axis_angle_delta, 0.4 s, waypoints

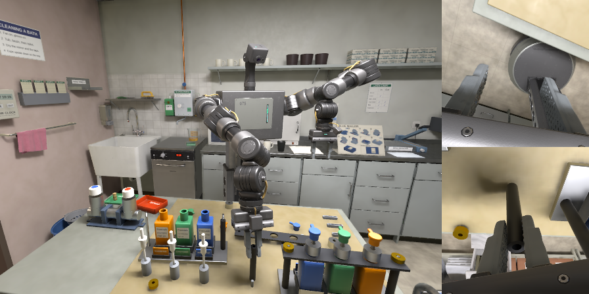R 762 -215 112, 26 -1 -97, 2 100 0, 17. L 399 236 261, 0 0 -100, -18 -98 0, 60. Base. Camera 1252 -407 553, -95 19 -25, 20 98 0

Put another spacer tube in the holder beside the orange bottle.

right position: -3.6 -5.5 8.2; rotation: 0.50 -0.14 -0.85 0.6; gripper: 0.0
left position: 0.0 0.0 0.0
base: 0.0 0.0 0.0
